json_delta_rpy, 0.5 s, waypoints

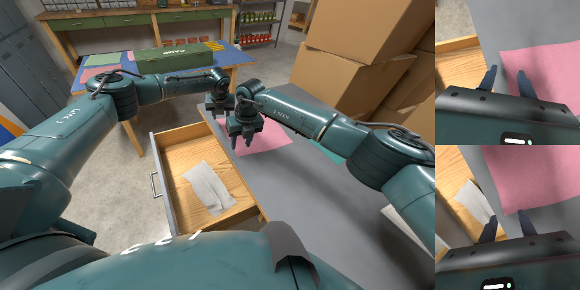R 529 78 855, 6 3 -100, 52 -85 0, 44. L 671 197 854, 36 6 -93, 26 -96 4, 44. Base. Head 18 46. Camera 106 25 1281, 66 22 -72, 31 -95 0

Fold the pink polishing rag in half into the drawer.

{"right": {"position": {"x": 24.7, "y": -10.4, "z": -0.9}, "rotation": {"roll": -0.4, "pitch": -0.6, "yaw": 7.6}}, "left": {"position": {"x": 28.9, "y": -14.0, "z": -1.3}, "rotation": {"roll": 2.8, "pitch": -1.3, "yaw": -2.5}}, "base": {"forward": 0.0, "left": -0.1, "turn_left": 0.0}}
